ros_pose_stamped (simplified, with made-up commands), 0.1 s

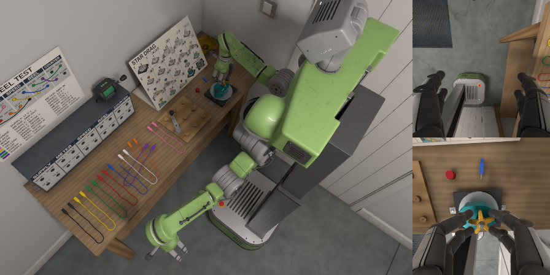R 476 -218 111, 0 0 -100, -2 -100 0, 27, tips 18 -22 147, 18 21 146, -18 22 146, -18 -22 147. L 151 567 152, 1 -1 -100, 100 0 1, 126, tips 18 74 147, 18 -74 147, -18 -74 147, -18 74 147. Base. Camera -26 639 1309, 26 -39 -88, -79 -62 4
right_pose: {position: {x: 0.4755, y: -0.2180, z: 0.1115}, orientation: {x: -1.000, y: 0.009, z: 0.000, w: 0.002}}
right_gripper: {position: 0.0270}
right_thumb: {thumb_x: 0.0182, thumb_y: -0.0215, thumb_z: 0.1468}
right_index: {index_x: 0.0184, index_y: 0.0214, index_z: 0.1463}
right_middle: {middle_x: -0.0184, middle_y: 0.0217, middle_z: 0.1464}
right_ring: {ring_x: -0.0184, ring_y: -0.0219, ring_z: 0.1467}
left_pose: {position: {x: 0.1508, y: 0.5668, z: 0.1518}, orientation: {x: 0.707, y: 0.708, z: 0.001, w: 0.005}}
left_gripper: {position: 0.1261}
left_thumb: {thumb_x: 0.0184, thumb_y: 0.0740, thumb_z: 0.1466}
left_index: {index_x: 0.0184, index_y: -0.0741, index_z: 0.1465}
left_middle: {middle_x: -0.0184, middle_y: -0.0741, middle_z: 0.1465}
left_ring: {ring_x: -0.0184, ring_y: 0.0741, ring_z: 0.1465}
base: {forward: 0.0000, left: 0.0000, turn_left: 0.000}

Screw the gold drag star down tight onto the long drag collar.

right_pose: {position: {x: 0.4753, y: -0.2166, z: 0.1020}, orientation: {x: -0.999, y: -0.039, z: -0.002, w: 0.003}}
right_gripper: {position: 0.0229}
right_thumb: {thumb_x: 0.0182, thumb_y: -0.0175, thumb_z: 0.1468}
right_index: {index_x: 0.0184, index_y: 0.0184, index_z: 0.1463}
right_middle: {middle_x: -0.0184, middle_y: 0.0187, middle_z: 0.1464}
right_ring: {ring_x: -0.0184, ring_y: -0.0179, ring_z: 0.1467}
left_pose: {position: {x: 0.1506, y: 0.5668, z: 0.1518}, orientation: {x: 0.707, y: 0.708, z: 0.001, w: 0.005}}
